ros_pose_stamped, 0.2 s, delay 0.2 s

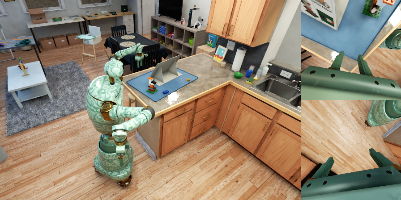R 207 -567 181, 0 0 -100, 0 100 0, 110. L 300 573 222, 1 0 -100, -58 -82 0, 43. Base. Camera 347 -1229 1098, 3 80 -60, 100 -4 0
right_pose: {position: {x: 0.2072, y: -0.5672, z: 0.1806}, orientation: {x: 0.000, y: -1.000, z: 0.000, w: 0.000}}
right_gripper: {position: 0.1100}
left_pose: {position: {x: 0.2996, y: 0.5729, z: 0.2218}, orientation: {x: 0.953, y: -0.303, z: 0.005, w: 0.000}}
left_gripper: {position: 0.0427}
base: {forward: 0.0000, left: 0.0000, turn_left: 0.000}

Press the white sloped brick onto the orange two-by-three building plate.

right_pose: {position: {x: 0.2072, y: -0.5674, z: 0.1805}, orientation: {x: 0.000, y: -1.000, z: 0.000, w: 0.000}}
left_pose: {position: {x: 0.2999, y: 0.5728, z: 0.2218}, orientation: {x: 0.953, y: -0.302, z: 0.005, w: 0.000}}
base: {forward: -0.0500, left: 0.0747, turn_left: -0.083}
